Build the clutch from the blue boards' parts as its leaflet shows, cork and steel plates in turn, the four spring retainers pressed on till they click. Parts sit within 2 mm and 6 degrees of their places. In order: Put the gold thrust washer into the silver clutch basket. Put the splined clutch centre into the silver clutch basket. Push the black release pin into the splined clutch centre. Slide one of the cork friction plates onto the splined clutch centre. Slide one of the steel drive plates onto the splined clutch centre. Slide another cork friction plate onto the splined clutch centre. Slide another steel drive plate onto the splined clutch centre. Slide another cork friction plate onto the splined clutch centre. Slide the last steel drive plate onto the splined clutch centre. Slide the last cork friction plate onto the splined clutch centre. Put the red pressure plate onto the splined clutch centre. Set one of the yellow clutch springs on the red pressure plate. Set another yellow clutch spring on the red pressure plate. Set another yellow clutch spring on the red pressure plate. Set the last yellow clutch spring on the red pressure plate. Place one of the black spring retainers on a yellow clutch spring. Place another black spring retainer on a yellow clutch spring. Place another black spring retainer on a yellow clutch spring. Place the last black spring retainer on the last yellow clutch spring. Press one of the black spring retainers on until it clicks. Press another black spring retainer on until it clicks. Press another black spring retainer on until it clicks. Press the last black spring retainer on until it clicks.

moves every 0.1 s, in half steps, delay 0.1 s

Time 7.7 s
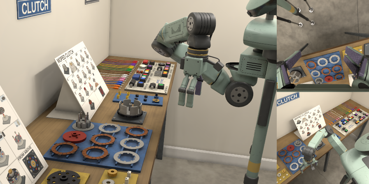C519 R548592509500600500455500411120e532562592

hold
B504503500
B513510500
B523518500
B526520500
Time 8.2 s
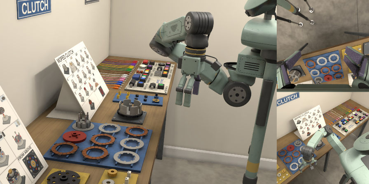C519 R544592508499600500455500411120e529562592

B519515500
hold
hold
hold
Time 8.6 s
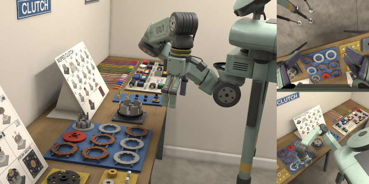C519 R535592506500600500455500411120e519562590

hold
hold
hold
R500504516500500500460
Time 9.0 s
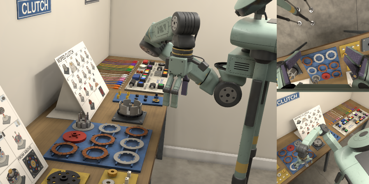C519 R536592507500600500455500411120e520562590

R499510535500498500460
R497516561500496500460
R497520579500496500460
R498524595500496500460
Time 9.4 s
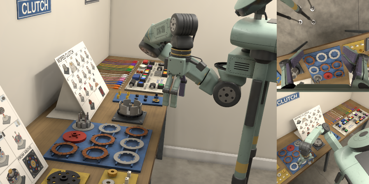C519 R536595516500600500457500410105e519564597

R497526600502494499460
R496528605502494499460e535524610
R497528606502494499461e558506622
R497526603503494500500e567506614
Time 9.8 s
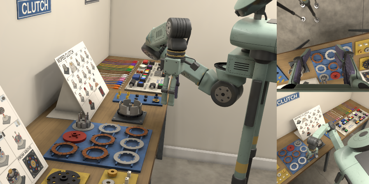C519 R535601538500600499460499408069e523572619

R497528603e578510610
R497528606502496499500e591512607
R497526603502494499500e605504599
R496526602500494500500e609512588
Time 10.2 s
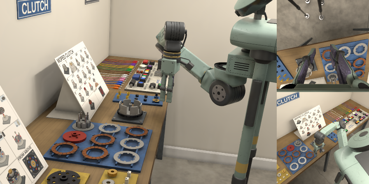C519 R535606558500600500463500407044e540574643

R496526602501494502500e614514576
R496528605503494500500e627506567
R497528603502496499500e631500550
R497526603502496499500e625506540
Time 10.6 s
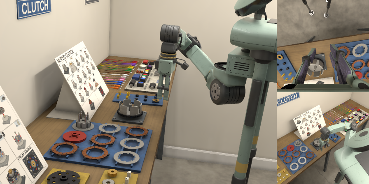C519 R534613584500600500468500405044e566577661

R497526603501494502500e616516529
R496528605501494502500e611512517
R496528605503494500500e603506508
R496526605503494500500e592506502
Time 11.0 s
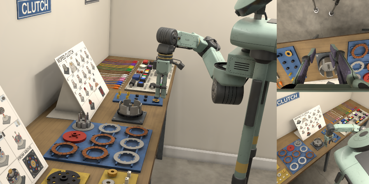C519 R533618603500600499471499404044e592580668

R497526603e578510498
R496526602501496502500e570508495
R496528605501494502500e556518497
R496526602503494500500
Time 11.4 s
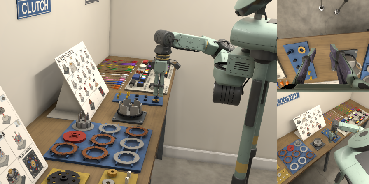C519 R533625629500600499475499403044e611582668

R496526599503494500500
R494522582
R496520565502498499500
R496518541502498499500
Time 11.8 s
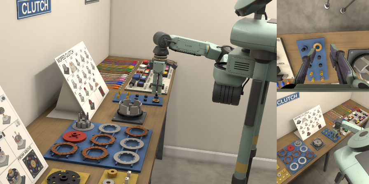C519 R532630647500600500478500402044e618589669

R497518518501498502500
R498510507
hold
hold
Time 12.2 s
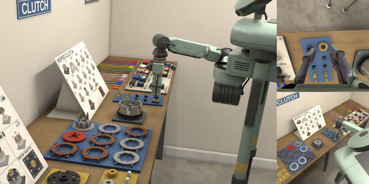C519 R532633653500600500480500402044e619592669

hold
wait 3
R500512500
R499526498
R500536497
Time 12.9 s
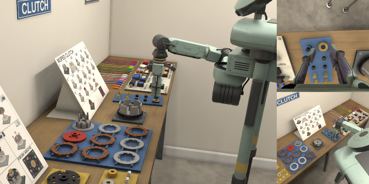C519 R532634653500600500480500402044e619592669

R502538499
R500532500
R500522500
R500510500
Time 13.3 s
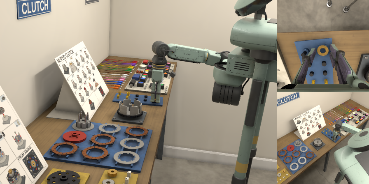C519 R532642652500600500480500402044e619596669

hold
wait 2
R500500500500500500489
hold
hold
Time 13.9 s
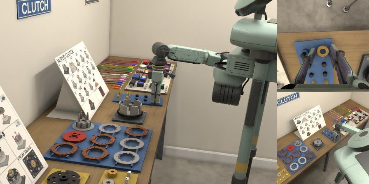C519 R532643652500600500480500402043e619597669

hold
hold
hold
R499492498
R496478495
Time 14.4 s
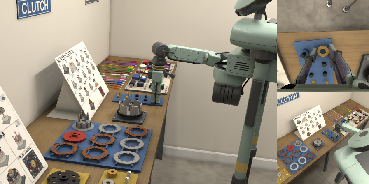C519 R532643652500600500480500402034e619597669

R489468481
R474464459
R460464442
R451464429
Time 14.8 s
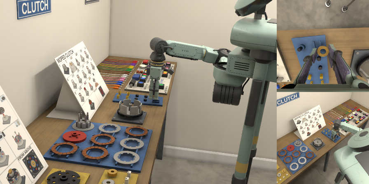C519 R528636646500600500480500402034e615593670

R449466423
R447466421e418458494
R449472423e419460489
R447478421e416468486
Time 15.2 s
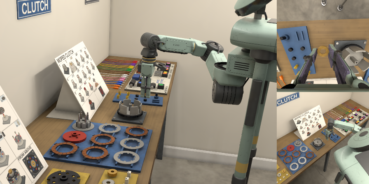C519 R516628629500600501480501402034e598585670

R447486421e415474482
R449494423e418478479
R454500429
R461504441
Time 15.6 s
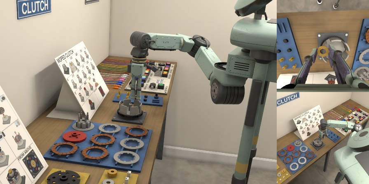C519 R505626612500600501480501402034e579578666

R473506460
R486510481
R495512491
hold
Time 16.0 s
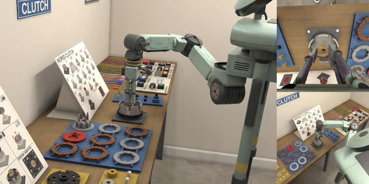C519 R500628605500600500480500402034e569577662

hold
hold
hold
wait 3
R497510500
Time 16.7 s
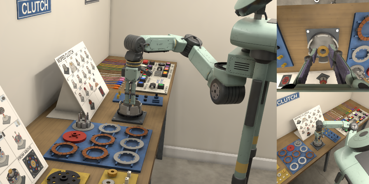C519 R500628605500600500480500402034e569577663

R497522500
R500532500
R500534500
R500532500
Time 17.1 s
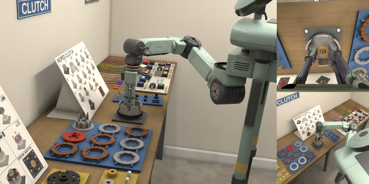C519 R500633605500600500480500402034e568579663

R500528500
R500516500
hold
hold
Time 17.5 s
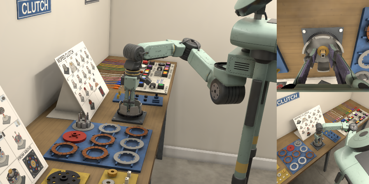C519 R500638605500600500480500402034e568582664

R500500500500500500507
hold
hold
hold
R500490500
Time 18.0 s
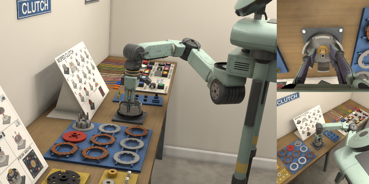C519 R500638605500600500480500402041e568582664

R500474500
R496452498500504500500
R488430492500510500500
R466434474500520500500
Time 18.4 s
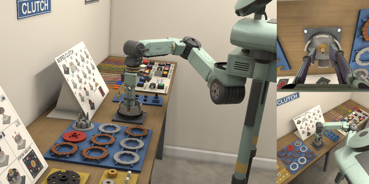C519 R500634605500600500479500402041e568579663

R438464453500530500500
R418490439500536500500
R410498433500540500500e401502441
R412500433500540500500e404514438
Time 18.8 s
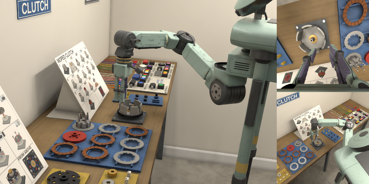C519 R488623596500600500459500409041e556572654

R412502433500538500500e414504432
R411502434501538502500e423494424
R412500436500538503500
R422502441500534503500
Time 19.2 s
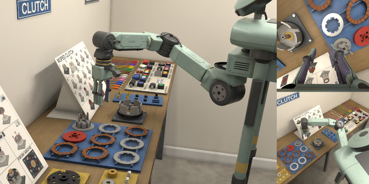C519 R468623581501600501434501424041e536573639

R431502449500530503500
R450506464500522503500
R470512481500512503500
R485514492
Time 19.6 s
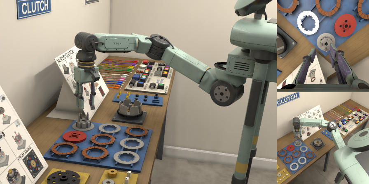C519 R454623570501600500420501440041e525574624

R495508497
hold
R500500500500500500500
hold
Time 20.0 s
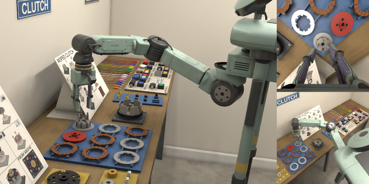C519 R452625569500600500418500442041e524575623

hold
R500510500500502500514
R500520500
R498530501
R498534501
